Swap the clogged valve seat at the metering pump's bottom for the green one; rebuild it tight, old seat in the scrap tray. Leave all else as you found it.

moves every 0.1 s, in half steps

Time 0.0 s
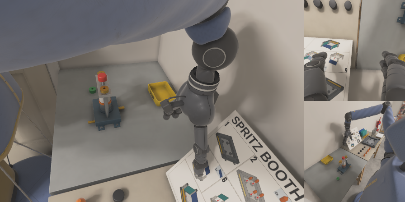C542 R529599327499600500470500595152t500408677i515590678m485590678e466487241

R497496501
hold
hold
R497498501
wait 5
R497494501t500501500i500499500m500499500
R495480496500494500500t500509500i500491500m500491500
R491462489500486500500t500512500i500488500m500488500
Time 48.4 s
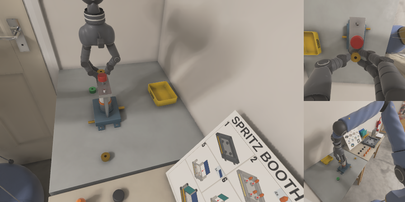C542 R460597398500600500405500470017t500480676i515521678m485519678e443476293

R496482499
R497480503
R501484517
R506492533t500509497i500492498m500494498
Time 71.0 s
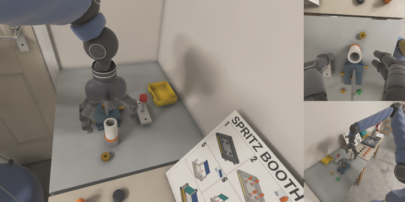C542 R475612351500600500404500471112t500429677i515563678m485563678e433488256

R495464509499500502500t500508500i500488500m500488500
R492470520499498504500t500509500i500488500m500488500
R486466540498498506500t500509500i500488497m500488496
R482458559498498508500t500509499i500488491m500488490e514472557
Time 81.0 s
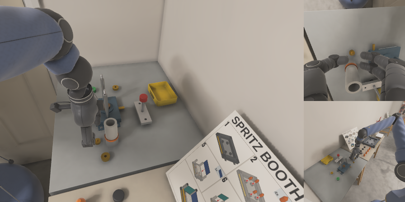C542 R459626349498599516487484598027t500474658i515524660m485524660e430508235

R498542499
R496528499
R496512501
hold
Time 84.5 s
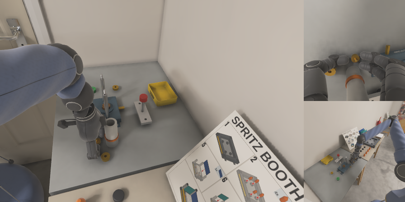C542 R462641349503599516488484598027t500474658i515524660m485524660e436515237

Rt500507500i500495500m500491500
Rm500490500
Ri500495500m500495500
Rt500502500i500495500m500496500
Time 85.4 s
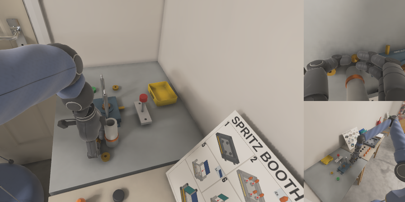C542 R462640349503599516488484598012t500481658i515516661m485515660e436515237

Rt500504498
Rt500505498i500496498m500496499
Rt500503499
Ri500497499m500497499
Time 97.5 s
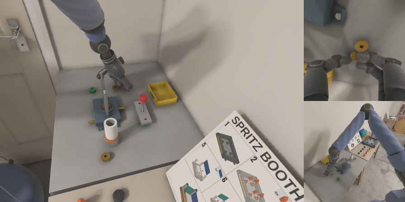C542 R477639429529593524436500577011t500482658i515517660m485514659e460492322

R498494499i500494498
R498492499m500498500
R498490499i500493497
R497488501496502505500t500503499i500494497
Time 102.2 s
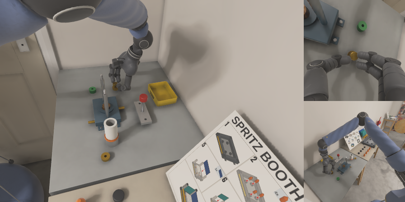C542 R468634426456590505452472583013t500481659i515516661m485515660e468508324

R498500499
R498502499
R498502499
R498500499
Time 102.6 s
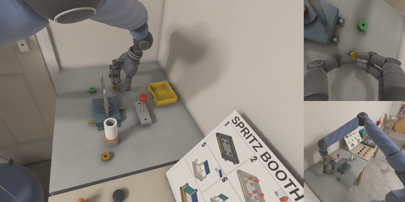C542 R468635426456590505452472583013t500481659i515516661m485515660e469508324

R496500499
R496502499
R498502499m500499500
R498502499
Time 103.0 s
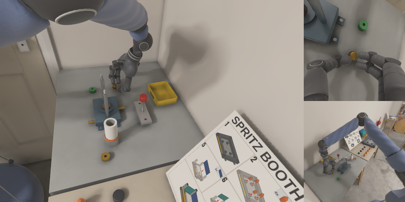C542 R468636426456590505452472583012t500481659i515517661m485515660e469509324

R498502499
R498496499i500496498m500499499
Rt500501500
hold
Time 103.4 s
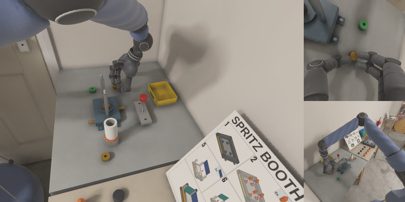C542 R468636426456590505452472583012t500481658i515517661m485514659e469509324

hold
hold
hold
hold
hold
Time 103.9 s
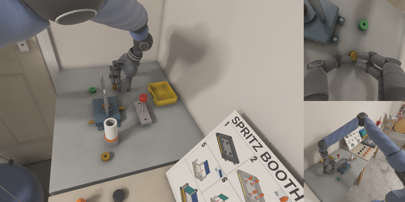C542 R468636426456590505452472583012t500481658i515517661m485514659e469509324

R496498501
R496500501
hold
R498496499
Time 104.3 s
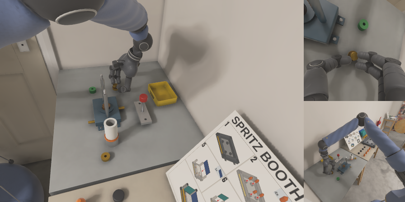C542 R468637426456590505452472583012t500481658i515517661m485514659e469509324

Rt500502500i500495498
hold
hold
hold
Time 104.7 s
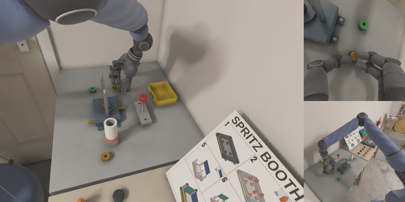C542 R468636426456590505452472583011t500481658i515516661m485514659e469509324

hold
Rt500501500i500496498
Ri500499499
Rt500499500i500501500m500501500
Rt500498500i500502500m500502500
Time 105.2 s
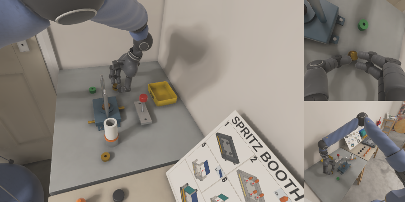C542 R468636426456590505452472583012t500481659i515517661m485514659e469509324

Rt500496500i500504500m500504500
Rt500495500i500505500m500505500
Rt500492501i500506500m500508501
Rt500496500i500504499
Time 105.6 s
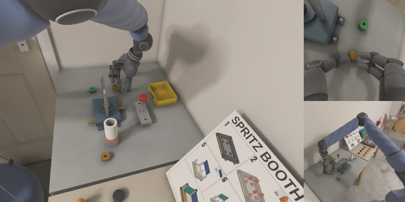C542 R468636426456590505452472583022t500476659i515522661m485519659e469509324

hold
Rt500501500
Rt500501500m500501500
Rm500501500
hold
R496494499
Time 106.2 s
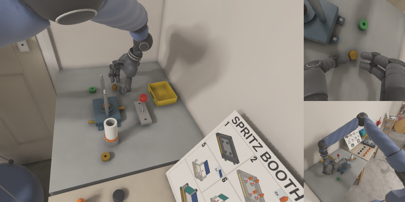C542 R468636426456590505452472583027t500474659i515524660m485524660e469509324

hold
hold
hold
hold
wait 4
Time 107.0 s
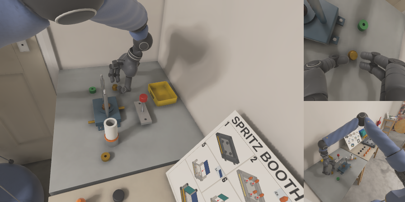C542 R468636426456590505452472583027t500474659i515524660m485524660e469508324

R498482499t500494500i500507500m500507500
R498464499t500493500
R497444497501492496500
R494430494503482490500
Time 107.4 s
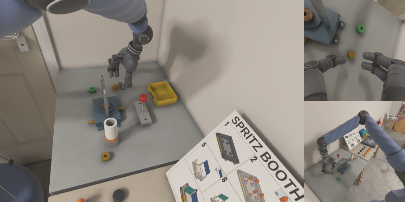C542 R468628425458591505448472581040t500468659i515530660m485530660e467505323

R491418487504474487500
R491414476503470484500
R492416466503468484500
R492420460505466485500
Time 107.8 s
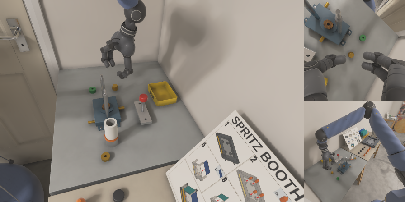C542 R467610419468595500428476566041t500467659i515531660m485531660e458489320

R491426453504468487500
R489430448502468486500
R487436440503468484500
R487442435503468484500
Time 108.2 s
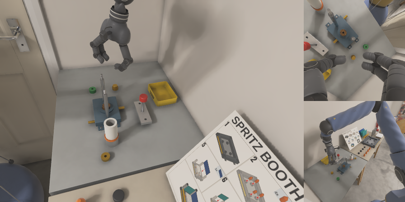C542 R466596407479598498413483545041t500467659i515531660m485531660e448477309

R486460431502470486500
R487480433502474488500e477492439
R489504440502476488500
R491526449502476488500
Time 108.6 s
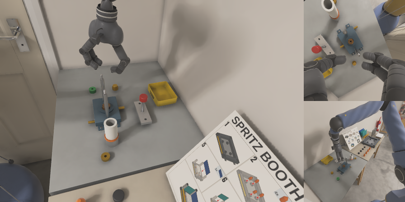C542 R464594393490599498404491526041t500467659i515531660m485531660e442474294

R490548459502474488500
R491566468504472487500
R493580477504476489500
R495586484503482490500
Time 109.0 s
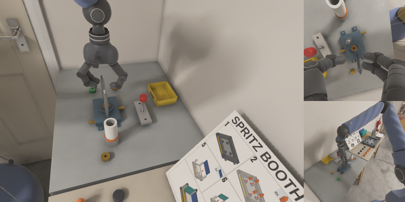C542 R463610387498600499400498508041t500467659i515531660m485531660e444480287

R496584492
R497576497501498498500
R496562499
R496548499
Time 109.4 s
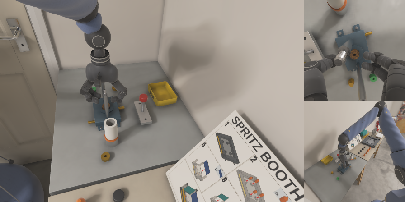C542 R463626387500600499400500505041t500467659i515531660m485531660e451488290

R498530499
R498518499
R498512499
R496508499
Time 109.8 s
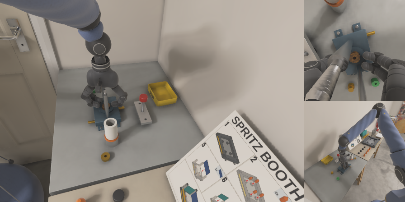C542 R463631386500600500400500505041t500467659i515531660m485531660e454491291

R498508499
R497506501
R497502501
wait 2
Rt500507500i500495500m500495500
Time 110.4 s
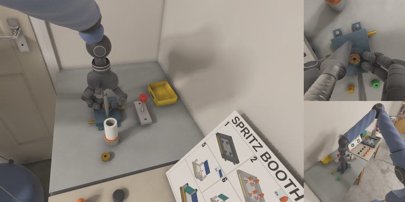C542 R463633387500600500400500505041t500467659i515531660m485531660e455491292

hold
Ri500495500m500495500
Rt500503500i500495500m500495500
Ri500495500m500495500
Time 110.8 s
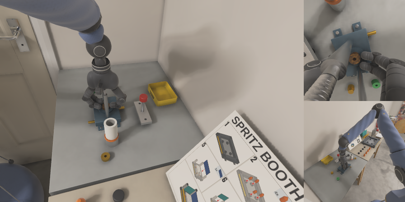C542 R463633387500600500400500505029t500474659i515525660m485525660e455491292

Rt500502500i500495500m500495500
Rt500503500i500495500m500495500
Rt500503500i500495500m500495500
Rt500504500i500495500m500495500
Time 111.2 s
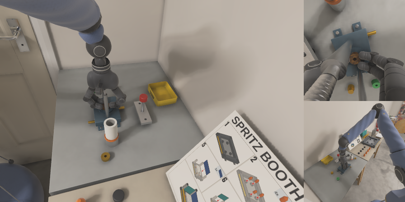C542 R463633387500600500400500505021t500477659i515520660m485520660e455491292

Rt500499500i500499500m500499500
Rt500501499i500499499m500499499
Rt500503497i500497498m500497498
Rt500505497i500496498
hold
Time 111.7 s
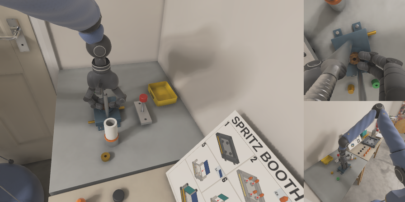C542 R463633387500600500400500505019t500477658i515519660m485519660e455491292

Rt500505499i500495498m500495498
hold
hold
R498492499
R498484499
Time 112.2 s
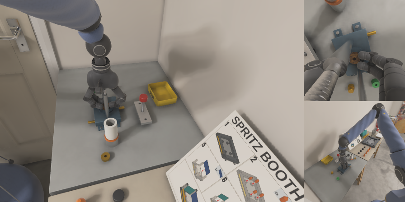C542 R463632387500600500400500505019t500477659i515519660m485518660e454491292

R496470499
R496452499
R498428499
R499406502
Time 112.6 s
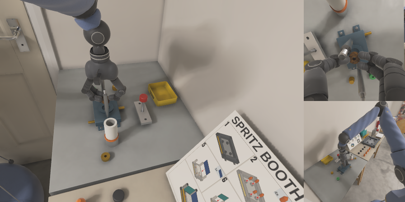C542 R463620387500600500400500505019t500477659i515519660m485518660e450487289

R503394505
R508390507
R520394510500510500500
R527398515500520500500
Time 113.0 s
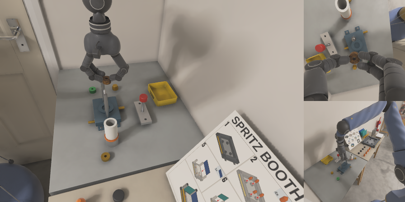C542 R467597388500600501401500510019t500477659i515519660m485518660e441477285

R539412523498526499500
R549428530498530499500
R558452535500532500500
R567474535500532500500
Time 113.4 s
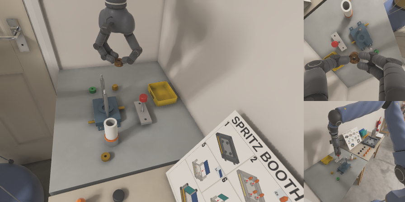C542 R479584395500600500405500533019t500477659i515519660m485518660e438471293

R574500538500534500500
R579520543501536498500
R579536543501536498500
R575548542501538496500
